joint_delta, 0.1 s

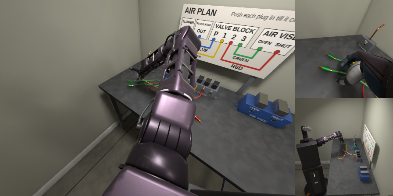R joints 8 109 -55 90 -112 17 -78, 346 -618 65, 32 19 -93, 29 -95 -10, 29, tips 12 18 104, 20 60 105, 5 60 105, -8 33 55, -18 33 50. Torso joints 662. Base. Head -71 48. Camera 75 -79 532, 22 -63 -74, -95 -32 0

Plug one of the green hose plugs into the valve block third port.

R499482519468492465419499t500500500i500500500m500500500r500500500l500500500 B500500500
